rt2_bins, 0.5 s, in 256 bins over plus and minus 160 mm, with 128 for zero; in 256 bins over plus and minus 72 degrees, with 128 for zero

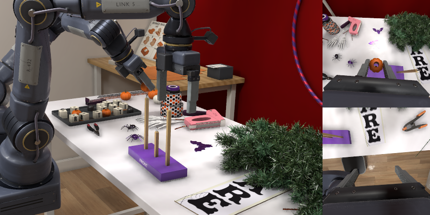R 321 -501 302, 0 0 -100, 0 -100 0, 110. L 469 -129 249, 64 -4 -77, -8 -100 -1, 39. Base. Camera -254 -1316 571, 53 80 -27, 84 -54 3

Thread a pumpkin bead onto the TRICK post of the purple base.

0 128 128 128 128 128 128 0 127 128 99 128 128 128 171 128 128 128
